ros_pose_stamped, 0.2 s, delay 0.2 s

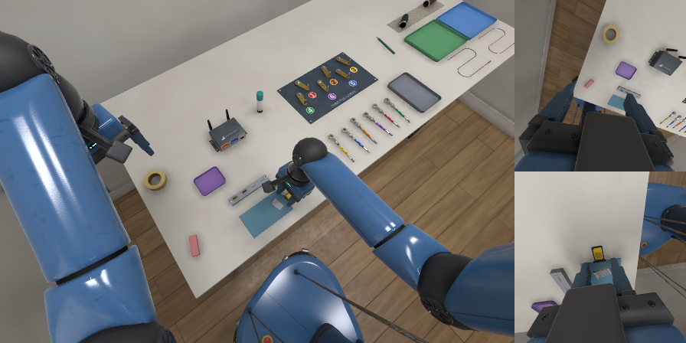R 355 -257 826, 4 17 -99, -97 23 0, 39. L 594 -17 1100, 0 0 -100, 0 -100 0, 94. Base. Camera 274 -39 1491, 28 -31 -91, -77 -64 -1
right_pose: {position: {x: 0.3546, y: -0.2572, z: 0.8263}, orientation: {x: -0.619, y: 0.780, z: 0.053, w: 0.068}}
right_gripper: {position: 0.0387}
left_pose: {position: {x: 0.5942, y: -0.0172, z: 1.1004}, orientation: {x: -1.000, y: 0.000, z: 0.000, w: 0.000}}
left_gripper: {position: 0.0940}
base: {forward: 0.0000, left: 0.0000, turn_left: 0.000}

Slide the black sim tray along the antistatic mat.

right_pose: {position: {x: 0.3578, y: -0.2481, z: 0.8242}, orientation: {x: -0.622, y: 0.783, z: 0.001, w: 0.005}}
left_pose: {position: {x: 0.5942, y: -0.0176, z: 1.1003}, orientation: {x: -1.000, y: 0.000, z: 0.000, w: 0.000}}
base: {forward: -0.0001, left: 0.0000, turn_left: 0.000}
